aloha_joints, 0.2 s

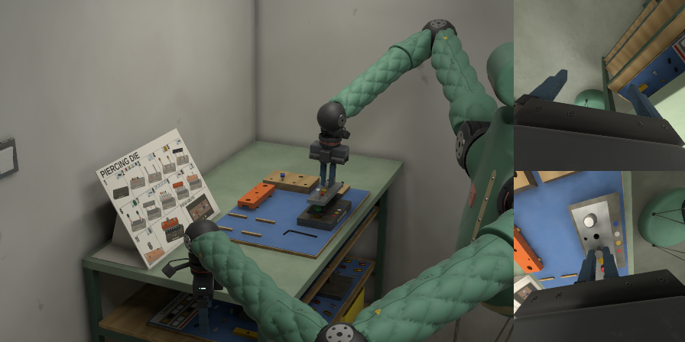R joints 4 112 -13 138 97 -68 -21, 475 -464 125, 4 -2 -100, -91 42 -4, 14. L joints 71 33 -75 95 74 -96 59, 814 91 -3, 0 0 -100, 0 -100 0, 110. Torso joints 586. Base. Camera 681 1643 960, 0 -94 -35, -100 0 0
[1.238, 0.568, -1.303, 1.656, 1.293, -1.672, 1.036, 1.00, 0.073, 1.963, -0.219, 2.407, 1.690, -1.179, -0.375, 0.13, 0.586, 0.000, 0.000, 0.000]

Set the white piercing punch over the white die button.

[1.238, 0.568, -1.303, 1.656, 1.293, -1.671, 1.035, 1.00, 0.061, 1.956, -0.219, 2.406, 1.678, -1.174, -0.370, 0.00, 0.586, 0.000, 0.000, 0.000]
